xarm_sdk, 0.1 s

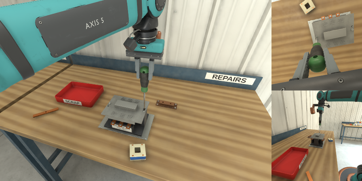R 561 -169 266, 0 0 -100, -5 100 0, 31. Base. Camera 146 -290 515, 76 28 -59, 34 -94 -2
arm.set_servo_cartesian([560.9, -169.4, 265.7, -179.9, 0.3, -177.2])
arm.set_gripper_position(240)
base.move(0.0, 0.0, 0.0)

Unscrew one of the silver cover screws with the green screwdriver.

arm.set_servo_cartesian([561.1, -171.9, 264.6, -180.4, 0.1, -144.7])
arm.set_gripper_position(174)
base.move(-0.2, 0.2, 0.0)
